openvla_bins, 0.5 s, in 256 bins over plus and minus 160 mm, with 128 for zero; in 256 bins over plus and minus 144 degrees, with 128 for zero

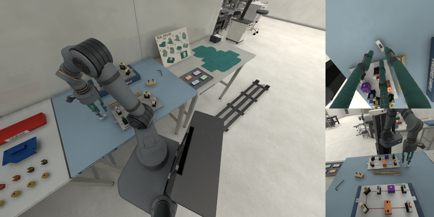R -405 22 715, 0 58 81, -89 -37 27, 41. Base. Camera 666, 0 -58 -81

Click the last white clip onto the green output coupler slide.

120 140 139 128 132 133 81 128 128 128
